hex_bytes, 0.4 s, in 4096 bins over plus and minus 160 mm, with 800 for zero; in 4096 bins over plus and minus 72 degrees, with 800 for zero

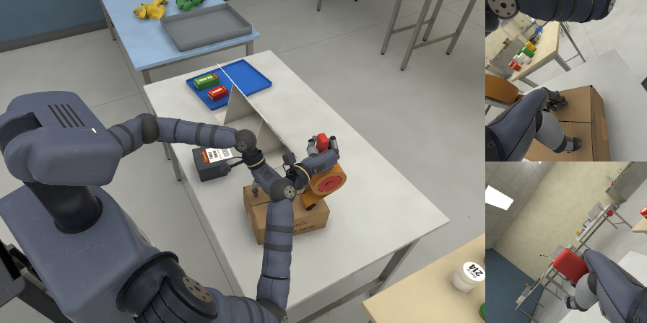R 214 660 689, 15 -4 99, 98 -11 -15, 0, tips -6 22 121, 20 35 76, 5 31 75, -8 22 71, -18 26 84. L 52 903 631, 0 100 1, -71 0 70, 71, tips 17 -4 124, 21 -90 126, 4 -90 125, -13 -91 122, -26 -89 109. Base. Camera 1024, -2 75 67, 100 3 0

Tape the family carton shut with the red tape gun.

83A8708538007F9809FFF8008008008008008008008008008008008008008008008068018058008008005277F47FC7FC800800800800800800800800800800800800800800800
